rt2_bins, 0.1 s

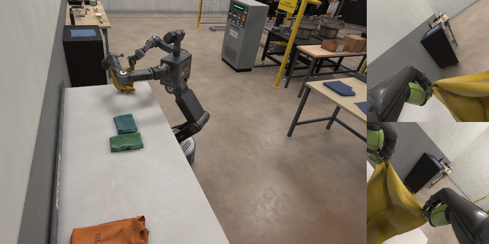R 444 79 1045, 19 -14 -97, 89 -38 23, 0, tips 17 43 122, 22 58 126, 4 56 124, -13 52 122, -27 54 109. L 579 240 1044, 20 -15 -97, -91 35 -24, 1, tips 17 -42 122, 21 -60 126, 4 -56 124, -12 -53 122, -27 -55 109. Base. Camera -919 1856 2001, 33 -75 -58, -89 -45 8

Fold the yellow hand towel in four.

0 128 125 142 126 124 130 255 128 128 128 128 128 128 128 128 128 128 128 128 128 128 128 124 129 141 126 124 131 255 128 128 128 128 128 128 128 128 128 128 128 128 128 128 128 128 128 128
